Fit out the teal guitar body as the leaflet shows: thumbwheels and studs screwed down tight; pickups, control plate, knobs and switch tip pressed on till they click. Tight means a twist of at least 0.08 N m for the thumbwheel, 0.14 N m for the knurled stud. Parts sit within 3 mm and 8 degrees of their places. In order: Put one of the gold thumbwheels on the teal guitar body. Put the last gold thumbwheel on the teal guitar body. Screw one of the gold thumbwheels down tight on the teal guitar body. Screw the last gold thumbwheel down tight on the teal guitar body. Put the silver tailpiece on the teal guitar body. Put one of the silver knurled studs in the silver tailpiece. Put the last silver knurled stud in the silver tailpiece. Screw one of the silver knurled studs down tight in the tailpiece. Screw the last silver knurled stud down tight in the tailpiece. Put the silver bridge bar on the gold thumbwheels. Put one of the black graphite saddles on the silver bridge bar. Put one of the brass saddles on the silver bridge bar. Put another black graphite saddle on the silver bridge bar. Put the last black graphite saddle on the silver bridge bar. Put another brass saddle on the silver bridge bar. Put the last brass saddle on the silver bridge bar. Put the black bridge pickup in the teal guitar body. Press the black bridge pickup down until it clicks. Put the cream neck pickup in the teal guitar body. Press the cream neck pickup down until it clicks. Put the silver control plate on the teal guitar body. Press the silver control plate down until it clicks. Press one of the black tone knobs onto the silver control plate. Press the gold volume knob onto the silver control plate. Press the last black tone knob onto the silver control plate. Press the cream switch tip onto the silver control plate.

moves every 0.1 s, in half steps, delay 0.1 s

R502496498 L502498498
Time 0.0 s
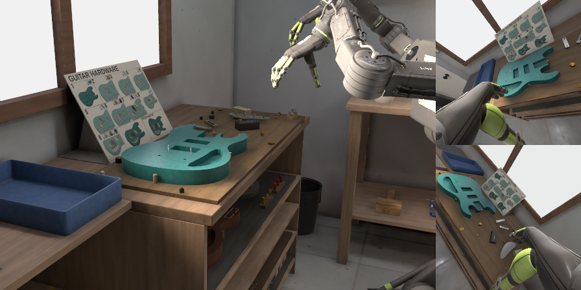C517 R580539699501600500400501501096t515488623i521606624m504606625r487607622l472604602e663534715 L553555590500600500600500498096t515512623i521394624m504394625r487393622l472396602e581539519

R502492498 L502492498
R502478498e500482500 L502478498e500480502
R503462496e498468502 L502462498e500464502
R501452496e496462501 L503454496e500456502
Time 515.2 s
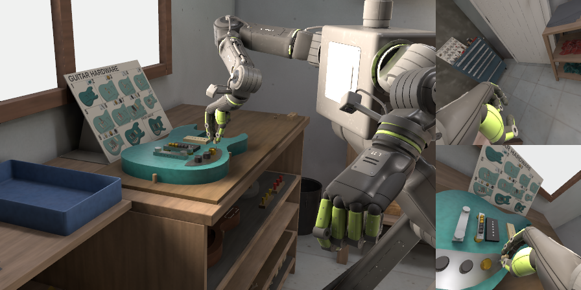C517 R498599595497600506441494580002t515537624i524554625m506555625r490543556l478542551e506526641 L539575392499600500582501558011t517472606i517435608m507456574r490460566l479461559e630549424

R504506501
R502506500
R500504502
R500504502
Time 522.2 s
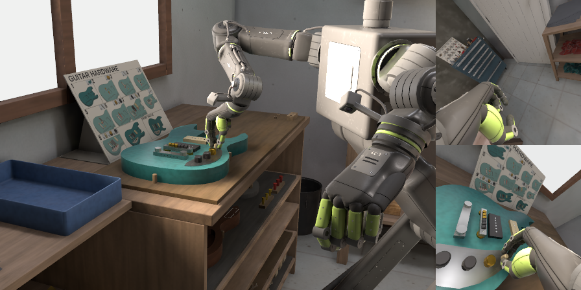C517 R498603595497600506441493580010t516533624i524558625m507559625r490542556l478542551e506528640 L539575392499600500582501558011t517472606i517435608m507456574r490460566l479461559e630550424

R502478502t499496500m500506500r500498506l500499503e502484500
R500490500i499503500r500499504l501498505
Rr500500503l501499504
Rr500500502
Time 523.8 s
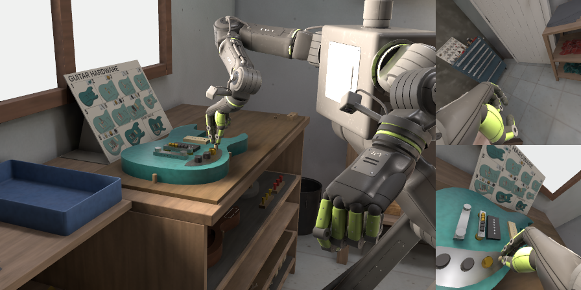C517 R498601595500600502441499581000t515541625i523551625m506550625r490540566l479539560e508526644 L539575391499600500582501558011t517472606i517435608m507456574r490460566l479461559e630549424

R499510504t502518493i498491497m499492496
R500510502r500500497l501500497
Rt502515494i498493497m500494497r500500497
Rl500500498
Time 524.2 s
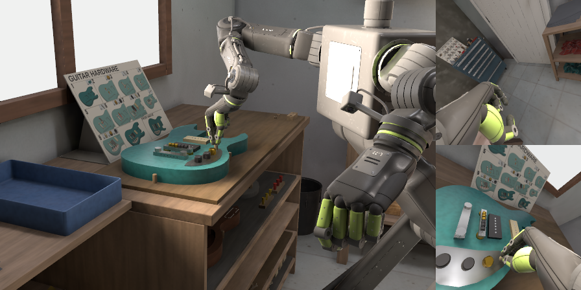C517 R498601595501600499441501580000t515544624i524550625m505549624r490540562l479539556e508527645 L540575391499600500582501558011t517472606i517435608m507456574r490460566l479461559e630549424

Rr500500497l500500498
R497506504m500495497
R497494504t500504497i500501499m500503499r500501500l501500500
R497478504t500486501i502515501m500515502r500501504l500500503
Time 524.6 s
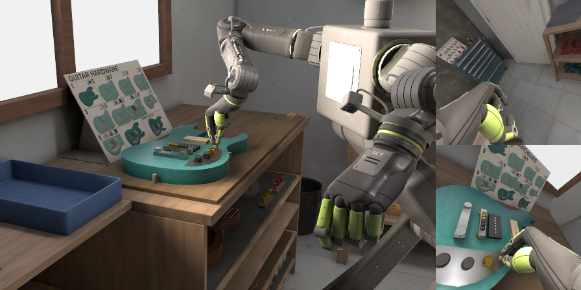C517 R498601595502600499441501581000t515543624i523551625m506550624r490540559l479539554e509526646 L540575392499600500582501558011t517472606i517435608m507456574r490460566l479461559e630549424

R500458502t500476501i502523501m501526502r500500504
R500440500i500519501m500521501r500499503l500499503e510464503
R502430500t500483500i499515499m500515499r500500502l500500502e514444502
R502428502500502500500r500500502l500500502e519432496
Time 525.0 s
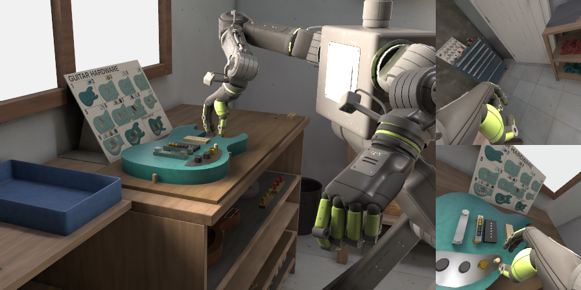C517 R498589595501600499441501581038t515520625i524573626m506574625r490540564l479539558e511519647 L539575392499600500582501558011t517472606i517435608m507456574r490460566l479461559e630550424

R500428502500504500500m500503500e521432495
R500430502500508500500r500500502l500500501e523434497
R500444502500514500500e519442490
R500460502500518500500e514452486
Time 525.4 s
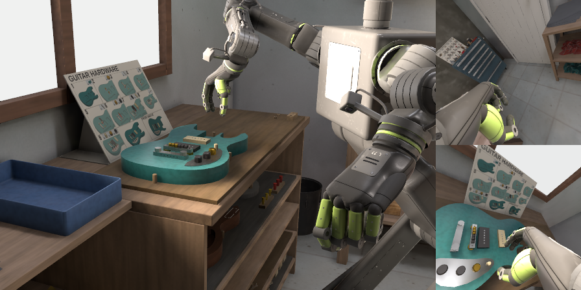C517 R498575595501600499446501584045t515517624i524577625m506577625r490540566l479539559e516505646 L539575392499600500582501558011t517472606i517435608m507456574r490460566l479461559e630550424

R500478502500518500500e506466483
R500492502500516500500e502478486
hold
hold
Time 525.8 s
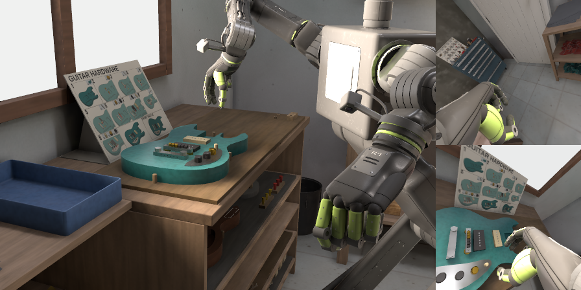C517 R498573595501600499455501589045t515517624i524577625m506577625r490540566l479539559e517500643 L539575391499600500582501558011t517472606i517435608m507456574r490460566l479461559e630549424

hold
hold
hold
hold
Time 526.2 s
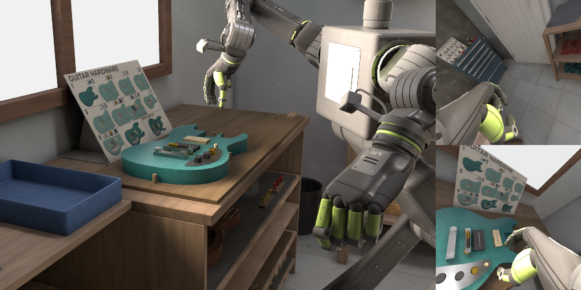C517 R498573595501600500455501589045t515517624i524577625m506577625r490540566l479539559e517500643 L539575392499600500582501558011t517472606i517435608m507456574r490460566l479461559e630549424

hold
hold
hold
hold
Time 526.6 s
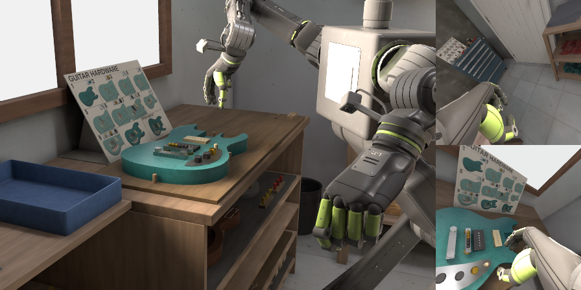C517 R498573595501600500455501589045t515517624i524577625m506577625r490540566l479539559e517500643 L539575392499600500582501558011t517472606i517435608m507456574r490460566l479461559e630549424

done
